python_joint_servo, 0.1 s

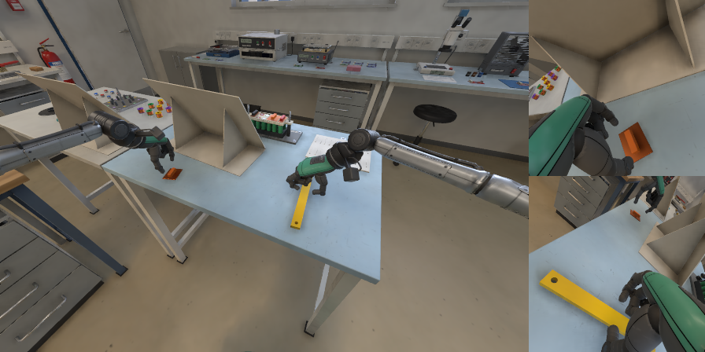R joints 81 39 -82 84 100 -56 -39, 549 -70 28, 0 1 -100, 25 97 1, 23, tips 16 21 107, 17 73 108, 6 44 75, -10 40 66, -22 39 60. L joints 89 65 -89 80 76 -47 19, 620 401 52, 0 0 -100, -100 2 0, 33, tips 15 -14 124, 15 -80 125, 6 -44 74, -10 -40 66, -21 -39 59. Torso joints 242. Base. Head 6 35. Camera 143 9 450, 74 8 -67, 10 -99 -1
right.servo_j([1.419, 0.688, -1.425, 1.471, 1.751, -0.973, -0.679])
right.gripper.move(0.023)
right.move_thumb(0.016, 0.021, 0.107)
right.move_index(0.017, 0.073, 0.108)
right.move_middle(0.006, 0.044, 0.075)
right.move_ring(-0.010, 0.040, 0.066)
right.move_little(-0.022, 0.039, 0.060)
left.servo_j([1.555, 1.139, -1.556, 1.401, 1.332, -0.828, 0.329])
left.gripper.move(0.033)
left.move_thumb(0.015, -0.014, 0.124)
left.move_index(0.015, -0.080, 0.125)
left.move_middle(0.006, -0.044, 0.074)
left.move_ring(-0.010, -0.040, 0.066)
left.move_little(-0.021, -0.039, 0.059)
torso.move(0.242)
base.move(0.000, 0.000, 0.000)
head.move(0.102, 0.604)

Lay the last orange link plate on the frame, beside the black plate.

right.servo_j([1.402, 0.676, -1.426, 1.454, 1.750, -0.966, -0.701])
right.gripper.move(0.022)
right.move_thumb(0.017, 0.021, 0.107)
right.move_ring(-0.010, 0.040, 0.067)
right.move_little(-0.021, 0.039, 0.060)
left.servo_j([1.535, 1.132, -1.558, 1.391, 1.328, -0.797, 0.322])
left.move_little(-0.021, -0.039, 0.060)
head.move(0.103, 0.602)
